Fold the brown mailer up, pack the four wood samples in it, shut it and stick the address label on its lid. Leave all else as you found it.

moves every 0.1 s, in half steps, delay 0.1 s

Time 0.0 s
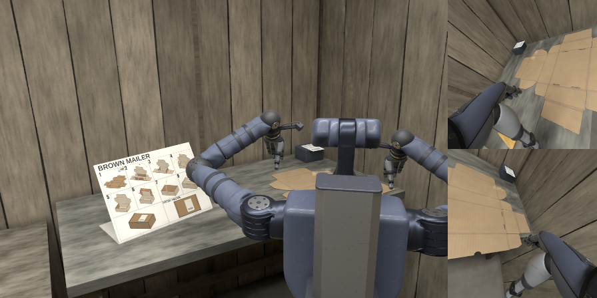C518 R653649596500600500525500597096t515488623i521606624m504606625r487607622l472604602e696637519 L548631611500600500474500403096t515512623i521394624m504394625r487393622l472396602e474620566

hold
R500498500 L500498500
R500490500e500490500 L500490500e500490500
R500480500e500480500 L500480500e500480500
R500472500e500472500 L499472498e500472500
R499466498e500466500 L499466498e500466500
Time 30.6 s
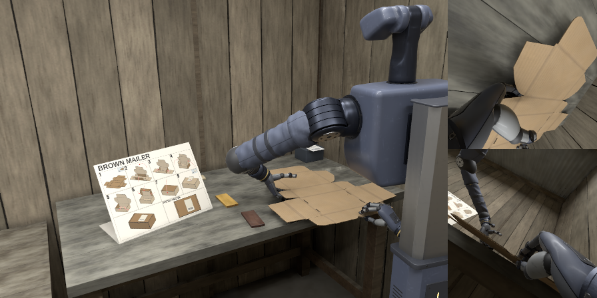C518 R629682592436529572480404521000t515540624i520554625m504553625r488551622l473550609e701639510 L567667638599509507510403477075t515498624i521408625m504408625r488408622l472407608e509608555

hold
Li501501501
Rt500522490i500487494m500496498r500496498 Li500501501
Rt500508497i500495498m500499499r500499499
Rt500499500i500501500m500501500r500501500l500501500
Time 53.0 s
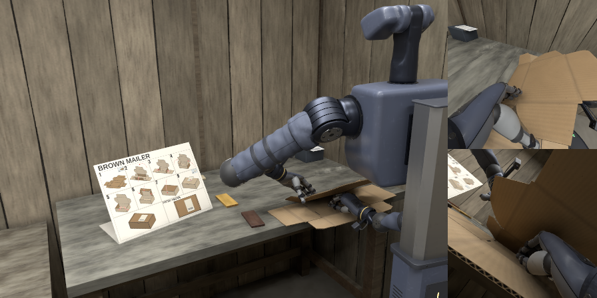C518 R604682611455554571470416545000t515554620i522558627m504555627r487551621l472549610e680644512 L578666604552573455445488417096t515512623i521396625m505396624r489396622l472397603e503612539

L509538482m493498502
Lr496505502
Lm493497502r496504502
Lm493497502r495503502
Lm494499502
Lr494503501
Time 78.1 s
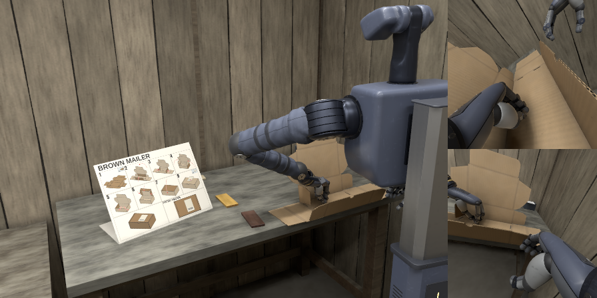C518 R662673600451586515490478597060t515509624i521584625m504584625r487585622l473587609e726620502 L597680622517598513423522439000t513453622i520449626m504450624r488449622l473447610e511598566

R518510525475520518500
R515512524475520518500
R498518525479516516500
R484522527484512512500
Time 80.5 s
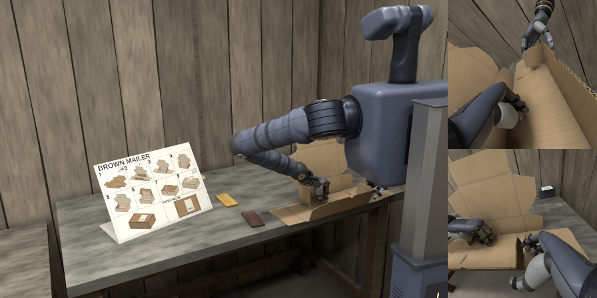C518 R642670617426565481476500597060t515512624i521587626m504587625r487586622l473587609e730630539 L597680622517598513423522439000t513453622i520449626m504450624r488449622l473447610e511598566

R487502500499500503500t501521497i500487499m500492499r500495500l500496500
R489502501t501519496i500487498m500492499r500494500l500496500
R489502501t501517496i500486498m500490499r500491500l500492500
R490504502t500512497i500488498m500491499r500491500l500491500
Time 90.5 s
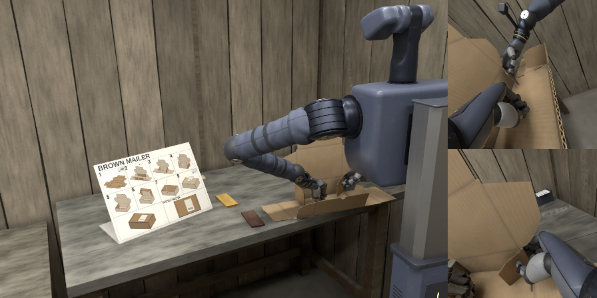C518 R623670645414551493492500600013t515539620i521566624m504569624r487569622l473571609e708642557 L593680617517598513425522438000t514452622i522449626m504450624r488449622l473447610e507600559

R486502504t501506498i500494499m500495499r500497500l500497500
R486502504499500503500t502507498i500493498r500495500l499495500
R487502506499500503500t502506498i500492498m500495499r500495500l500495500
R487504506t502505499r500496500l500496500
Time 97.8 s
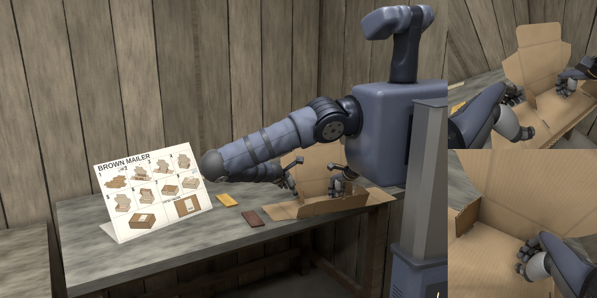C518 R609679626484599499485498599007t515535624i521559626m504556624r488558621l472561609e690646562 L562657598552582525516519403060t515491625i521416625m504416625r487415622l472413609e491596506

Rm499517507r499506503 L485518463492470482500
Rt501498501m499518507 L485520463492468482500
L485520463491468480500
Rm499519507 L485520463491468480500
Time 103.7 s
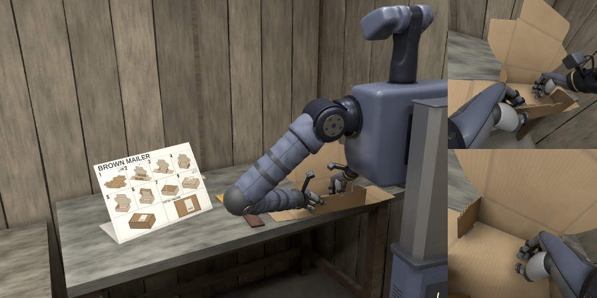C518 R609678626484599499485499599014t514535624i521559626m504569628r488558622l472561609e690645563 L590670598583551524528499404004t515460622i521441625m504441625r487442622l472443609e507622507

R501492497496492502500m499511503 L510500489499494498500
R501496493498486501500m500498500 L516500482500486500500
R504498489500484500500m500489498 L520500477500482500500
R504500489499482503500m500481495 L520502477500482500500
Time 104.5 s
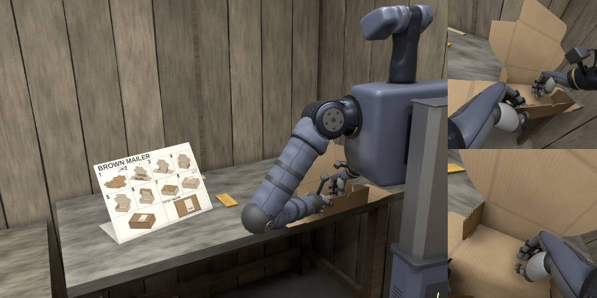C518 R610677623484599494466500594009t514535624i521559626m504560626r487559621l472561609e697643565 L597669592577550539545499411003t516460622i521442625m504441625r487442621l472444609e521630491

R500530500 L500502500
R501532497
R502530495m500503502 Li499510497m500508496
Rt501500500r500501501
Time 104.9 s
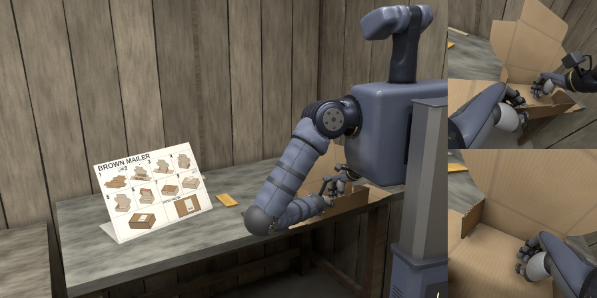C518 R609679623483598495465498594007t514535624i521559626m504556624r487558621l472561609e697643565 L597670591577550540546500411003t515460622i521442625m504441625r487442622l472444609e520630491

hold
Rm500504503
Rt501501501r500501502 Lt504487495i499507497m500506497r500501500l500501500
Rm500505504 L499500512497498499500t502496498i500502499m500502499
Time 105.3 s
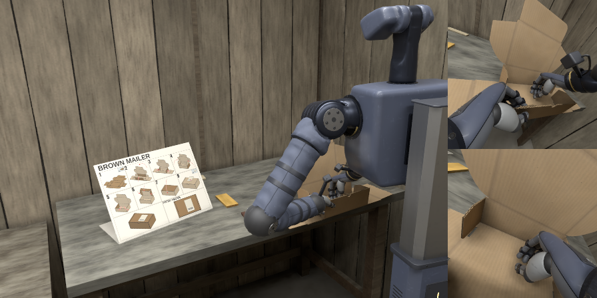C518 R609679623484599496465498594007t515535624i521559626m504556624r487558621l472561609e697643565 L597670591577550540546500411003t515460622i521442625m504442625r487442622l472444609e520630491

Rm500506504 L498504519497496499500t500501500i500499500m500499500r500499500l500499500
R502532495r500502501 L487508515498496501500t501502500i500498500m500497500r500497500l500497500
Rm500507504 L477510508t501500500i500499500m500498500r500498500l500498500
L475510503t500500499i500498500m500498500r500498500l500497500
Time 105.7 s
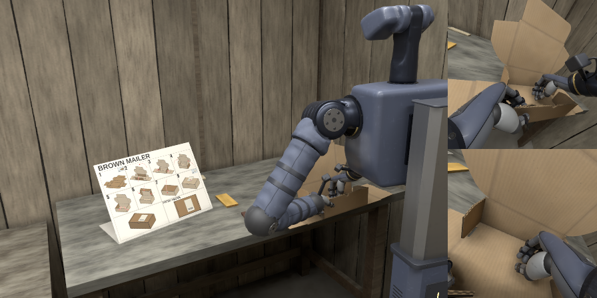C518 R609679623483599496465498594007t515536625i521559626m504556624r488558621l472561609e697643565 L595670593576551541548499412011t516466624i521439625m504440624r487440622l472442609e520630492

Rm500508504 L476508500499500503500t499505499i500493500m500493500r500492500l500491500
L478506499497500504500t498515500i500484500m500486501r500484500l499484500
Rt501499500m500509504r500502501 L479504499t498507501i500492500m500496501r500495500l500492500
L481504498499500503500t499513500i500491500m500492500r500492500l501489500
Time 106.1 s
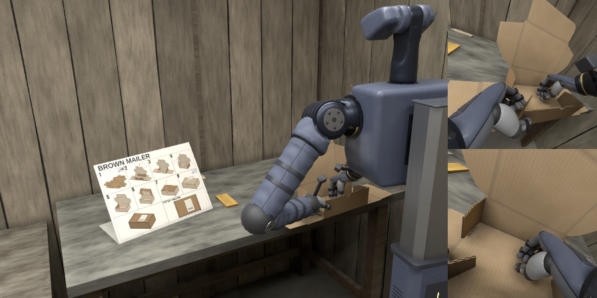C518 R609679623484599496465498594007t515536625i521559626m504556624r488558621l472561609e697643565 L590671592575552540548499412035t515478624i521427625m504429625r487428622l471429609e518628491

L482504495499500503500t500516499i500491500m500489500r500490500l501490500
Rt500499500m500510505r500503502 L482502495t500516499i500492500l501490500
Rm499510505 L479502492496500502500t501505500i500497500l500493500
Rm499511505 L460498481t501497501
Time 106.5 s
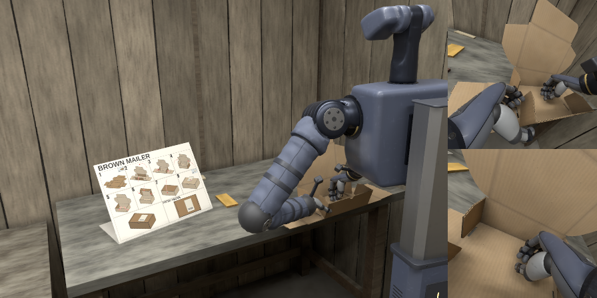C518 R609679623484599496465498594007t515535624i521559626m504556624r488558621l472561609e697643565 L586671590574554540548499412060t515493623i521419625m503419625r487419622l473418610e515625489

L443496473500500504500t500501501i500494500m501493500r500493500l500492499e472456464
Rm499512506 L459494475509502515500t500504500i500492500m501492500r500492500l501494499e492470460
L483494483518504525500t500505500m500494500
Rm499513506r499504502 L494496487520504528500
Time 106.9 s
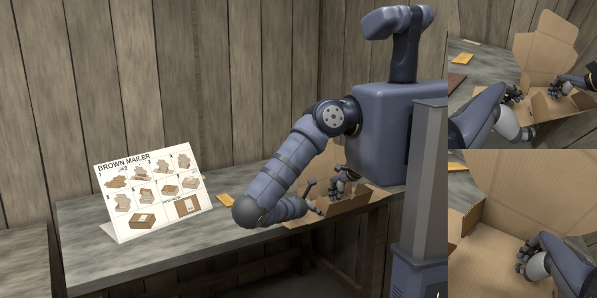C518 R609679623484599496465498594007t515535624i521559626m504556624r488558621l472561609e697643565 L578670584569559543546510412068t515495624i521412625m504412625r487411622l473411609e514619480

L494496487521502530500
Rm499514506 L494494487523502529500
L495494489523504529500e562510444
R503532496m499515506 L495496489521504530500e563506451
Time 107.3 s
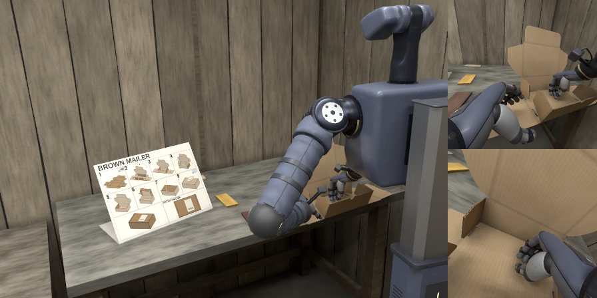C518 R609679623484599497465498594007t515536624i521559626m504556624r487558621l472561609e697644565 L576669581555566552538535415070t515496624i521411625m504411625r487411622l473411609e525621468

Rt501499500 L495498489518504529500e538498467
Rm500516507 L495500489517504527500e492488493
Rr500504502 L495496489520504528500
L495494489523504529500
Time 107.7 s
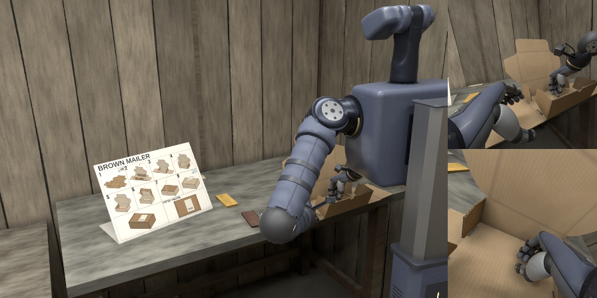C518 R609679623484599497465497594007t515535624i521559626m504556624r488558621l472561609e697643565 L575668577541568560526555420070t515496624i521411625m504411625r487411622l473411609e526618465

Rm499517507r499505502 L494496487523504529500
L494498487521504530500
Rm499518507 L494498487522504532500
L494498487521504530500
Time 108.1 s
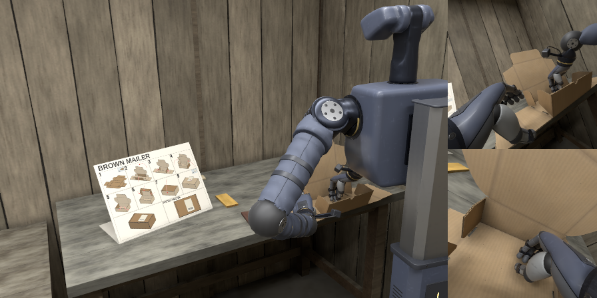C518 R609679623484599497465497594008t515535624i521559626m504557624r488558621l472561609e697644565 L573666574527565571508572431070t515496624i521411625m504411625r487411622l473411609e521615466

Rm500519508 L494498487521504530500
L494506487519500526500
Rt500500501m500520508 L492520484516492521500e525512486
Rr499505502 L494536478513480514500
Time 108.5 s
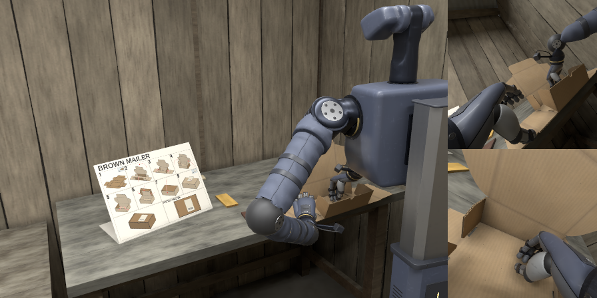C518 R609679623484599497465497594007t516535624i521559626m504557624r488558621l472561609e697644565 L571668570514558580493581442070t515496624i521411625m504411625r487411622l473411609e523616465

Rm499521508 L497552475509470505500
L496560473507464501500
Rt499499500 L496562473507462501500
Rm499521508 L496564478506466499500
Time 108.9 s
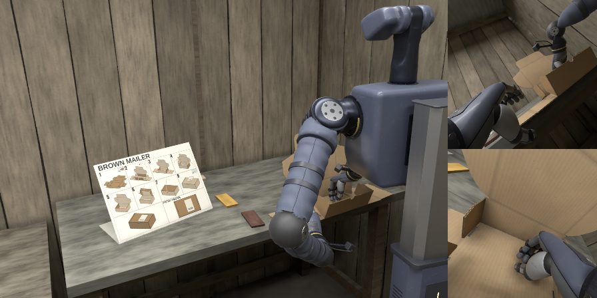C518 R609679623484599496465498594007t515536625i521559626m504557625r487559622l472561609e697644565 L569679563490552585505585448070t515496624i521411625m504411625r487411622l473411609e539624462

Rt499498500m499522508 L492568488506470499500e577540513
L484574514505480502500
L474578543505492502500
Rm500522508r500504502 L476556544
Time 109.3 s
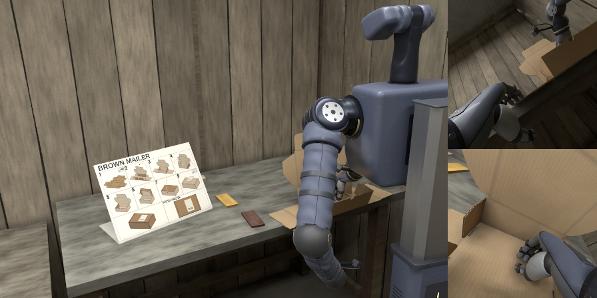C518 R609679623483599497465497594008t515535625i521559626m504557625r487559622l472561609e697644565 L566695565477546586512589455070t515496624i521411625m504411625r487411622l473411609e551635470

L489524523500500500500
hold
Rm499523508
hold
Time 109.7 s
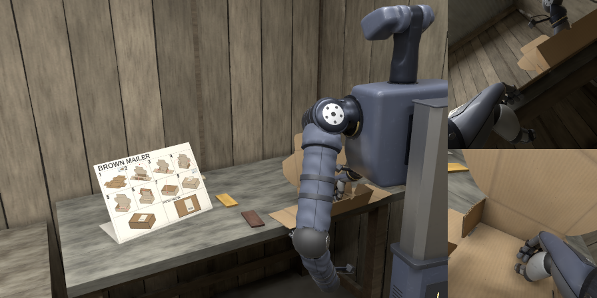C518 R610679623484599497466497594009t515534625i521559626m504557625r488559622l472561609e697644564 L564698567477546586512589456070t515496624i521411625m504411625r487411622l473411609e551637473

Rt500501500 L492494517497502499500
Rm499523508 L484482532497504499500t500501500i500499500m500499500r500499500
L482466528497508499500t500502500i500497500m500497500r500497500l500498500
Rm499524508r499504501 L488448517496514500500m500496500e457468474
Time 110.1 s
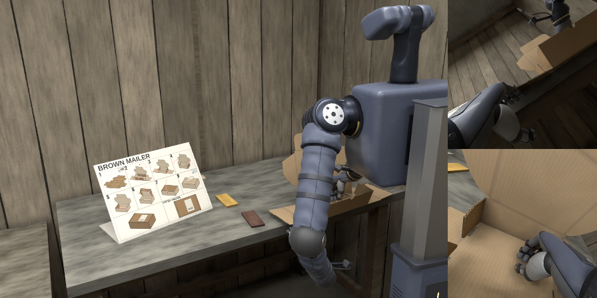C518 R609679623484599497466497594008t515535625i521559626m504557625r488559622l472561609e697644564 L562693571480547586510588454072t515497624i521410625m504411625r487409622l473410609e547635473

L493440508491522500500l499497499e443456467
Rt500501499 L497440508488528497500t500501500m500497500l499497499
Rr500503501 L501444513486530498500t500503500i500497500m500495499r501497500l499496498
L506448517485530501500t500501500i500499500r501499500l500498499
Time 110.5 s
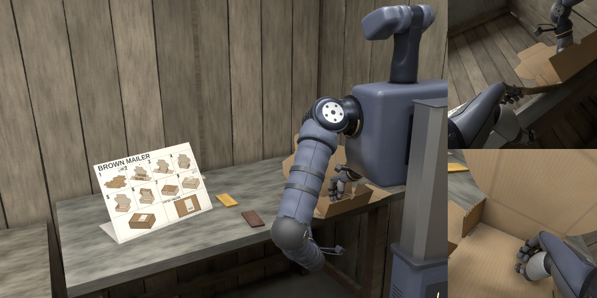C518 R609679623484599497466497594007t515536624i521559626m504557625r487560622l472561609e697644564 L562680573498555584501584446077t515499624i521407625m504407625r487407622l472405607e532624467

Rm499525508r500502501 L511448519483530501500t500504500i500496500m500493499r500496500l500497499
Rt500499501 L515448522483530501500m500494500
L519450526483528501500i500496500m500498500e452466511
L523450531483528501500m500502501e468476511
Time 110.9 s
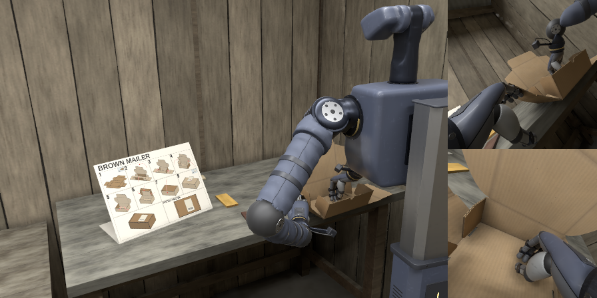C518 R609679623484599497466497594008t515535625i521559626m504557625r487560622l472561609e697644564 L567669576515565574487576436085t515503624i521405626m504400625r487403622l472404607e519615469

Rr500501501 L528452536482526504500
L531454538483524506500i501497499
L535458541483522506500m500501500
Rm499526508 L536462543483520506500e613576482
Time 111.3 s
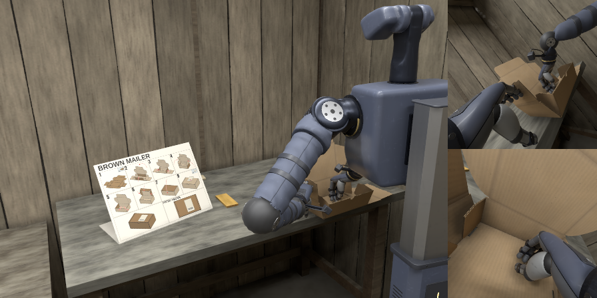C518 R609679623484599497466498594008t515535625i521559626m504557625r487560622l472561609e697643564 L574659583525575561472566431085t515503624i521403625m504403626r487403622l472404606e524619468

Rr500501501 L516484519492508502500e558538491
L486516489505494496500e440462508
L467542471513484494500t500499500i500501500r500502500l500501500e378424531
Rr500500501 L456556468515478495500t500494501i500505501m500501500e404440536
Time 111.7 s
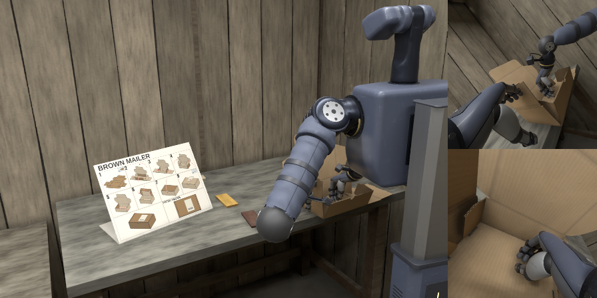C518 R609679623484599497465497594008t515535625i521559626m504557625r487560622l472561609e697643564 L573660582524574563474568431085t515503624i521402625m504403625r487403622l472404607e519616469

R502532499493500499500 L459560469517476494500t500487501i500508501m500503500
Rm499527508r500500501 L466560470519474493500t501483501i500510501m500505500
Rr500499500 L472556473516476497500
L484536485508486498500t500510499i500495500m500499500
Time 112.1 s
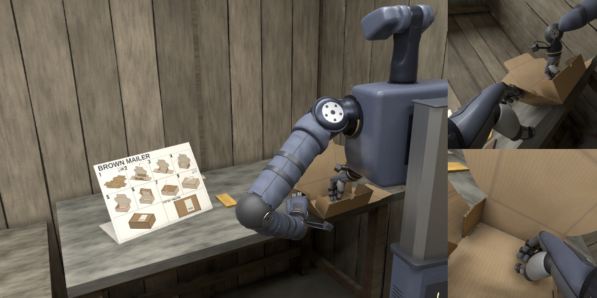C518 R609679623484599496465498594008t515535625i521559626m504558625r487560622l472561609e697644565 L564672575514563576489578438061t516487625i521413626m504407625r487405622l473408608e516615471

Li500493499m500498500
hold
hold
Rm499528508
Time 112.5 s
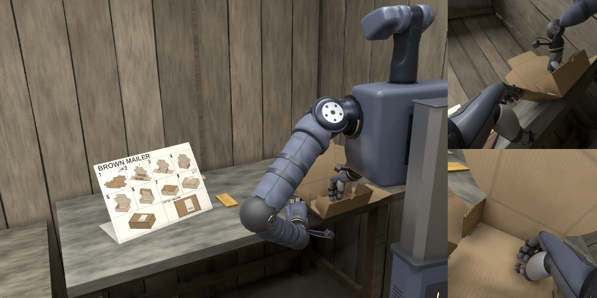C518 R609679623484599496465498594008t515535625i521559626m504557625r487560622l472561609e697643565 L564673574513562577490578438080t515501624i521406625m504406625r487405622l473408608e517615471

hold
R504506500t500492500i500508500m499536505r500504499l500508500
R511464504t500483500i500516500m499547502r500517500l501512500
R515434513495500504500t500477499i500518500m500544497r500521500l499519501
R518424509497498512500t500474500i500525500m501513495r500523501l498524499e525484521 L500500500
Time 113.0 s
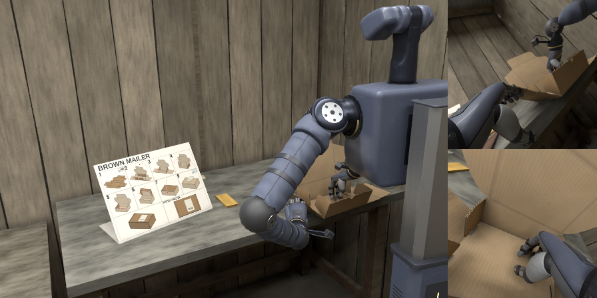C518 R611673623484599494465500594045t515524625i521570626m503597629r487571622l473571610e698643567 L564673575513563577490578438080t515501624i521406625m504406625r487405622l473408608e517616471

R520442504497498521500t501477500i500527499m501501497r500525500l499524495e539484508
R518462505494496529500t500481500i500518500m500496500r500519500l501516495
R518476505494496534500i500509499m500498500r500512499l501508496
R519478507495496536500i500503500r500504499
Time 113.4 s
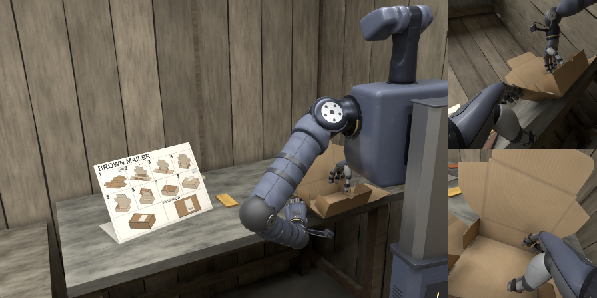C518 R614662625467594490463497593091t515495625i521599626m504602625r487599622l472598606e708639566 L564673574513563577490578438080t515501624i521406625m504406625r487405622l473408608e517615471

R519478507495496536500m500499500
R518480505494496534500
R518482505494496534500
R518480505495496536500
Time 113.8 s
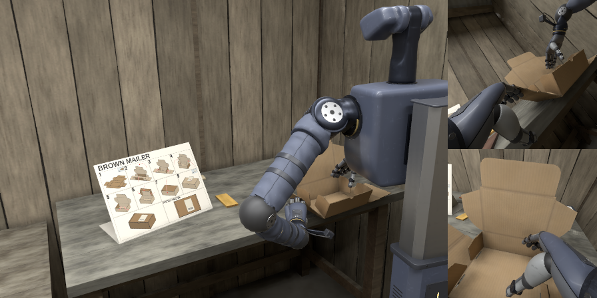C518 R617656626444581485462491592094t515492624i521601626m504601625r487601622l472600604e718635563 L564673574513563577490578438080t515501624i521406625m504406625r487405622l473408608e517615471

R518480505495494536500
R516482506495494536500
R516490506494496534500
R519498507494496534500e522482496
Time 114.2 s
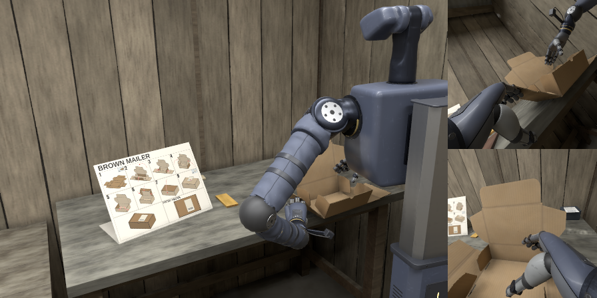C518 R620651627425563479461484591094t515492624i521601626m504601625r487601622l472601604e728628563 L564673574513563577490578438080t515501624i521406625m504406625r487405622l473408608e517615471

R523508511494496534500e495510476
R524516513494496534500e465540459
R523520511493496536500e446552455
R523522511495496536500
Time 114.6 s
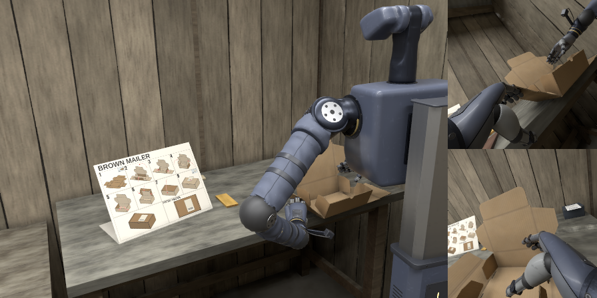C518 R625653629412541474464480591094t515492624i521601626m504601625r487601622l472601604e722635556 L564673575513563577490578438080t515501624i521406625m504406625r487405622l473408608e517616471

R518522509497496528500
R508522503498498514500
R500524500
R500524500
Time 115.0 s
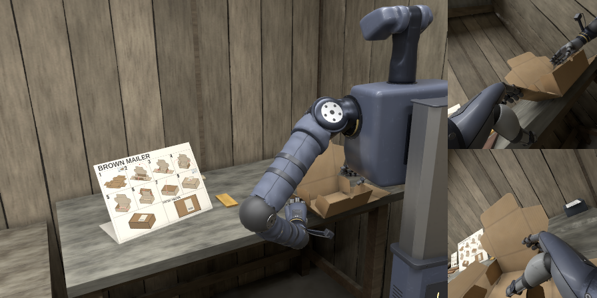C518 R628657631407525472466476591094t515492624i521601626m504601625r487601622l472601604e714640553 L564673575513563577490578438080t515501624i521406625m504406625r487405622l473408608e517615471

R500518500t500508500i500492500m500491500r500492500l500498501
R500512500502500499500t500512500i500488500m500487500r500488500l501495503
R499510498503500501500t499510499i500490499m500488500r499488500
R499510498503500501500t498509499i500490499m500489500r499489500l500495502
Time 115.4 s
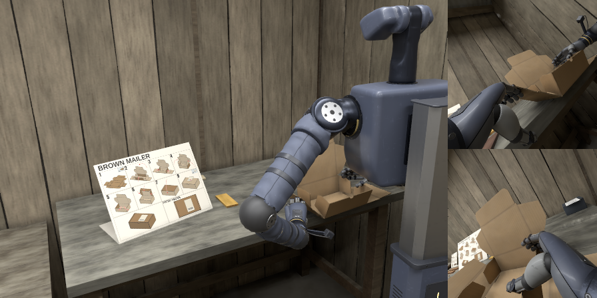C518 R628660631407525472466474590073t517503625i521591626m504591625r489592621l472597606e712641552 L564673574513563577490578438080t515501624i521406625m504406625r487405622l473408608e517615471

Ri500495500m500495500r499495500l500492503
R499510498503500501500t497502500i500499500m500500501r499495500l500491502
R499510498t497506500i500497500m500499500l500492501
R499510498503500501500t497511499i500493500m500497500
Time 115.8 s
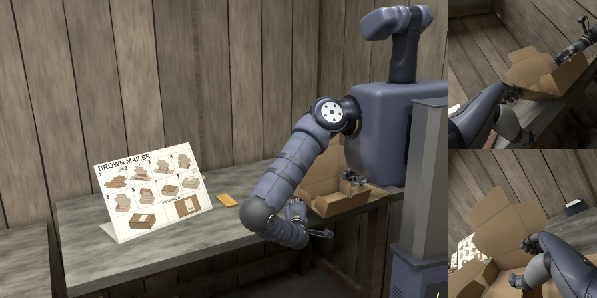C518 R628661630407524473466472590058t519512624i521585625m504585626r489584621l473587609e711641552 L564673574513563577490578438080t515501624i521406625m504406625r487405622l473408608e517616471

R500510500503500501500t497513498i500491500m500495499
R500510500503500501500t497506499i500495500m500496499
R499510498503500501500t497497500i500499500m500498500
R497510499501500502500t497493501i500503500
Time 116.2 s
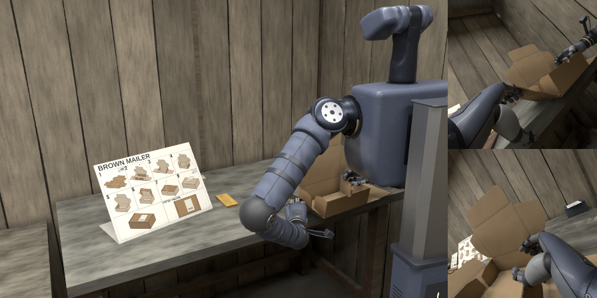C518 R628661630407524473467469589038t518525623i521576625m504580625r489582621l472585609e709642551 L564673574513563577490578438080t515501624i521406625m504406625r487405622l473408608e517616471

R497512499501500502500t497493501i500502500
R499514498503500501500t496493501m500499500r499498500l500498500
R499518498503500501500i500499500m500498500r499497500l500496500
R499520498503500501500m500498500r499496500l500496500
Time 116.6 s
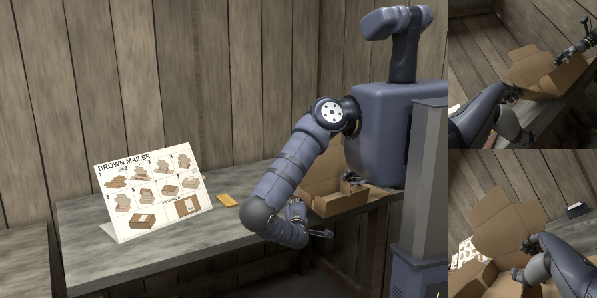C518 R627662630406524474467467588042t520522624i521578625m504579625r489581621l473583609e708643551 L564673574513563577490578438080t515501624i521406625m504406625r487405622l473408608e517615471

Rt494494500
R501518497t492492500r498497501l500498501
R501518497498500501500t491490500r498497501l500498501
Rt490489500
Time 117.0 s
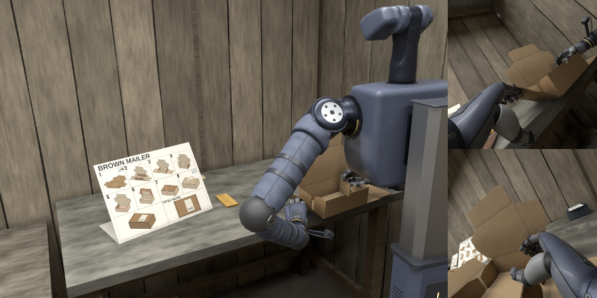C518 R627662630406524474467465588040t520522624i521578625m504578625r490580622l473581609e707643551 L564673574513563577490578438080t515501624i521406625m504406625r487405622l473408608e517616471

Rt489489499r497496500l500498500
Rt488489499
Rt488488499
Rt487488499r497497499 L509488509498502501500t500503500i500497500m500497500r500498500l499494498
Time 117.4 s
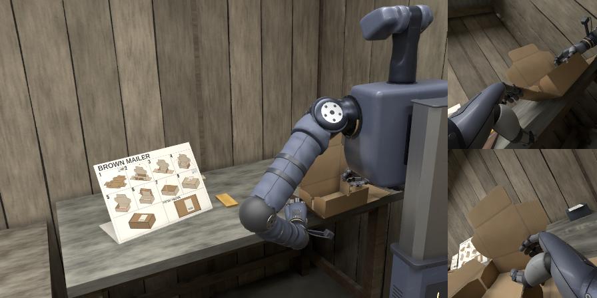C518 R626662631406523475468465588043t519520624i521578625m504578625r489578622l472579609e707643551 L564673574513563577490578438080t515501624i521406625m504406625r487405622l473408608e517616471

Rt487488499r497497499 L525466521492508502500
Rt487489498r497497499l501500500 L534452530486516502500m500498500
Rt488489498 L534446535482522504500e498494496
Rt488489498r497498500 L532452536483524506500e521510488
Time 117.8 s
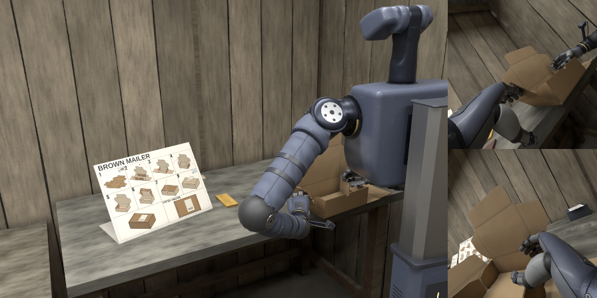C518 R626661631406523474467465588045t516517624i521578625m504578625r488577621l471579609e707643551 L569666579518568571484573434085t515504624i521404625m504403625r487403622l472404606e516614471

Rt493493499r498499500 L531460534486520504500e571540469
Rt500504500i500497500m500499500r499499500l501500500 L532466531488516503500i501498500e629566459
Rt503513499i500495499m500497499r499498500 L530472532486516507500e654578481
Rt503516498i500493499m500497499 L536472539484520508500i502496500e625578527
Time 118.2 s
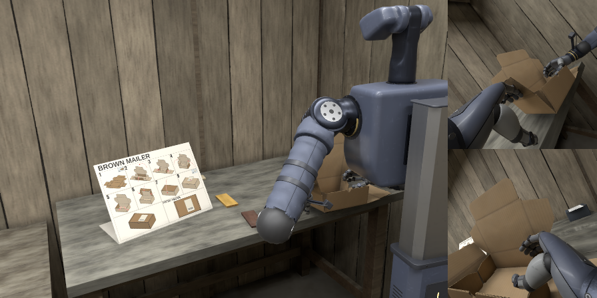C518 R627662631406524475467464588045t513516624i521576625m504577625r489583622l472581609e707643551 L576657585525576560471565430084t515504624i520405626m504403625r487403622l472404606e541627465

Rt501509499i500496500m500498500l501499500 L535484546478522510500t500498500i501499500r500502500l500501500
Rt500501500i500500501 L532498549476526511500t500490501i501503500m500502500
Rt499495501i500503500m500501500 L528514546479530512500t500482501i501507500m500504500
Rt500494501i500503500m500501500r498500500 L526524545482532513500t501478500i501507500m500507500
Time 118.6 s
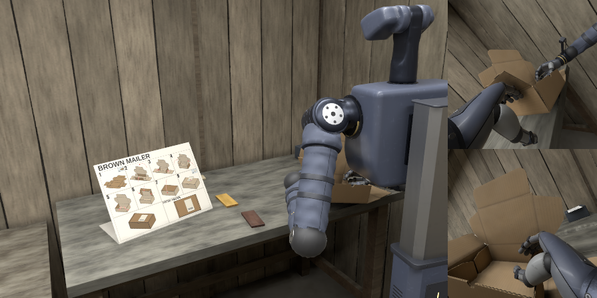C518 R627662631406524476468463588032t516527623i521572625m504575625r490588621l472581609e706643551 L582654593528585544454552428073t515498625i519414626m504405626r487405622l473407608e547640482

Rt500494501i500503500r498500500 L524530542482532513500t500504499i502491499m500501500r500503500l499499500
Rt500493501i500504501m500502501r498489501 L521536541482534513500i501487499m501495500
Rr497483501 L515532533485528511500i501487499m501493500
Rr496482501 L508518518492514506500i501489499m501492500
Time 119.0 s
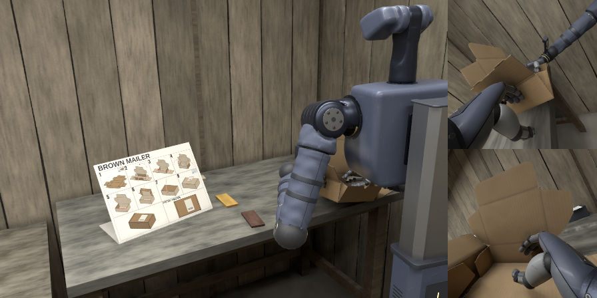C518 R627663631406524476468463587043t515519624i521576626m504576625r491590621l472579609e706643551 L586660601529592527434540436068t515495625i521412626m503413626r487407622l472407608e539643500

Rr496485499 Ll500499500
Rr496484499 Li501491498m502492499
Rr496485499 L511504504m502492499
Rr497486499 Li502491499m502491499
